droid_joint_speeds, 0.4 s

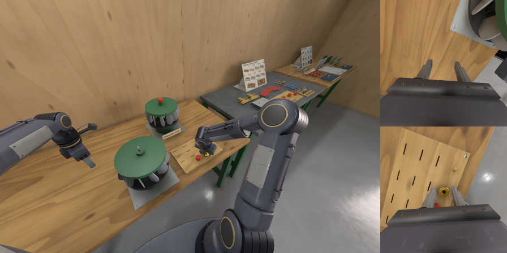R joints 18 29 21 114 -69 48 101, 461 -290 41, 21 -27 -94, -78 -63 0, 39. L joints 10 27 14 80 -27 76 -51, 513 283 177, 0 0 -100, -86 -50 0, 56. Torso joints 503. Base. Camera 52 -29 672, 70 -26 -66, -35 -94 0

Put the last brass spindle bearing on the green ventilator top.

[0.02, 0.06, 0.00, 0.01, -0.07, -0.02, 0.07, 1.00, 0.00, 0.00, 0.00, 0.01, 0.00, -0.01, 0.00, 0.49, 0.002, 0.000, 0.000, 0.000]
